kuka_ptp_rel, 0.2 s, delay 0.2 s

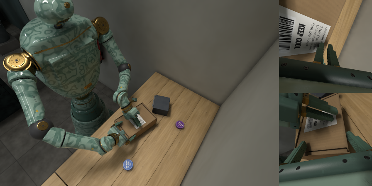R joints 74 26 -107 62 -33 48 -105, 525 -35 84, -1 85 -53, 98 -9 -16, 110. L joints 39 8 -54 90 23 -89 -9, 562 30 101, 70 -3 -71, 71 -2 70, 11. Torso joints 363. Base. Camera 809 -326 977, -36 50 -79, 78 62 4

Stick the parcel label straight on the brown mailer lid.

R: PTP_REL {A1 1.88, A2 2.01, A3 -0.33, A4 2.87, A5 -0.40, A6 -0.15, A7 1.50}
R: GRIP(109.9)
L: PTP_REL {A1 -1.50, A2 1.24, A3 2.02, A4 6.25, A5 2.35, A6 -5.51, A7 0.14}
L: GRIP(11.1)
